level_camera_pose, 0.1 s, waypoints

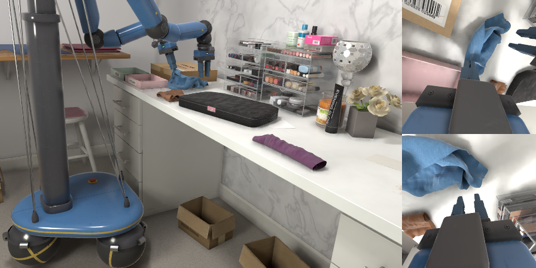R 33 299 1790, 6 100 3, 83 -7 56, 26. L -125 273 1827, 32 95 -2, 69 -25 -68, 2. Base. Camera 1126, 2 32 95, 100 -6 0
R508575697506600503583493556026 L469568707532595498569475432002 B500500500

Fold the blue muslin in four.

R508571696506600503582494557026 L468569709535593490577465446003 B500499500
